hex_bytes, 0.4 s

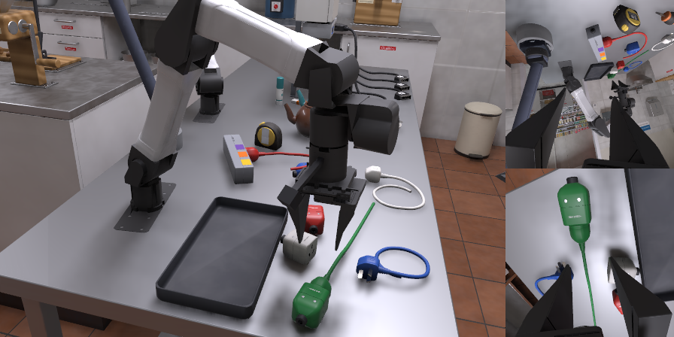R 113 395 556, 7 100 -2, -92 7 38, 54. L -91 242 1257, 9 64 -76, 92 -34 -18, 62. Camera 488, 1 45 90, 100 -3 0

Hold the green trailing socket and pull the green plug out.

A3F7A99177CC7DB8E84668008008008008008002BE
